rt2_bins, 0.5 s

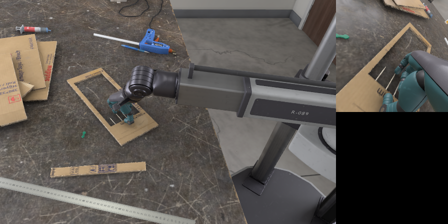R 374 -635 1, 1 11 -99, -15 -98 -11, 25, tips 15 18 106, 16 80 106, 6 36 86, -8 31 78, -18 32 70. Camera 855 -142 717, -60 -38 -70, -59 80 7

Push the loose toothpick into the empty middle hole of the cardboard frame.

0 128 129 127 129 128 128 221 129 130 127 128 126 126 128 128 127 128 128 127 128 128 127
